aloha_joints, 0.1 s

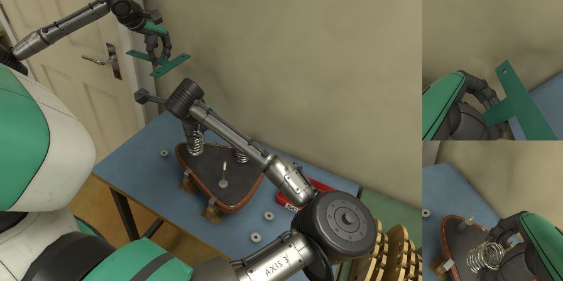R joints 97 35 -75 118 62 -88 64, 468 -10 1025, 0 0 -100, 96 28 0, 35, tips 15 20 124, 24 71 125, 6 70 125, -10 43 56, -22 42 51. L joints 109 47 -77 86 73 -82 37, 622 228 1117, 0 0 -100, -100 0 0, 24, tips 15 -28 124, 23 -67 125, 7 -67 125, -10 -43 56, -22 -42 51. Torso joints 226. Base. Camera 37 -315 1514, 63 37 -69, 53 -85 2
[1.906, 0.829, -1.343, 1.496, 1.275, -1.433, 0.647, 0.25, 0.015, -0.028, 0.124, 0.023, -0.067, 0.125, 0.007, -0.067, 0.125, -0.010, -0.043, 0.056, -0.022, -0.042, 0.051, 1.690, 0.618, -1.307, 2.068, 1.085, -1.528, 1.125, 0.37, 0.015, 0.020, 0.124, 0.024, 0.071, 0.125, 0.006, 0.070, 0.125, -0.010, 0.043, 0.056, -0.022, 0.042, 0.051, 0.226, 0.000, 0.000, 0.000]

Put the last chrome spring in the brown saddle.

[1.911, 0.829, -1.342, 1.497, 1.275, -1.438, 0.647, 0.10, 0.017, -0.053, 0.115, 0.021, -0.053, 0.121, 0.006, -0.055, 0.120, -0.010, -0.043, 0.056, -0.021, -0.041, 0.052, 1.705, 0.765, -1.253, 2.128, 1.161, -1.545, 1.077, 0.21, 0.018, 0.049, 0.116, 0.022, 0.056, 0.121, 0.005, 0.057, 0.120, -0.010, 0.043, 0.056, -0.022, 0.042, 0.051, 0.225, 0.000, 0.000, 0.000]
